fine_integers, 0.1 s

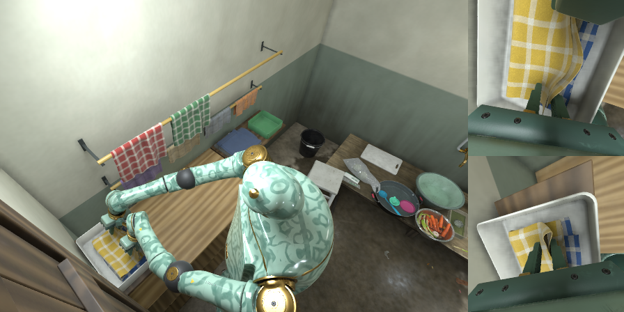R 645 -141 1182, 31 18 -93, -65 -67 -35, 19. L 545 -47 1180, 31 17 -94, -65 -68 -33, 19. Base. Camera 171 351 2275, -6 -64 -76, -100 5 4
64539,-14102,118152,-26134,10882,-3236,1874,54469,-4697,118023,-26336,10834,-3220,1875,0,0,0

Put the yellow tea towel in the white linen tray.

63732,-14926,118499,-26340,10818,-3140,2419,53373,-5256,118377,-26478,10901,-3022,2406,25,-2,5
